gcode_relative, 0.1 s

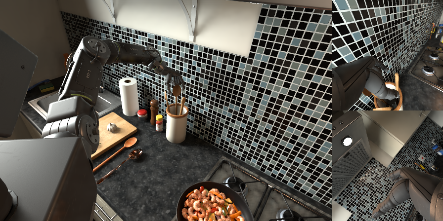R 556 -113 505, 11 98 15, 99 -12 4, 81, tips 13 -10 103, 18 89 104, 3 90 105, -11 90 102, -24 88 86. L 376 660 334, 17 -46 -87, -96 -29 -4, 37, tips 12 -6 105, 13 -74 105, 5 -37 59, -8 -34 54, -18 -34 48. Camera 255 -126 785, 8 81 -59, 100 -8 2

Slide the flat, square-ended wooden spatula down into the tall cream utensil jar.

T2 G91 G1 X-12.4 Y-9.0 Z10.0 A0.0 B0.0 C0.0 S40.4
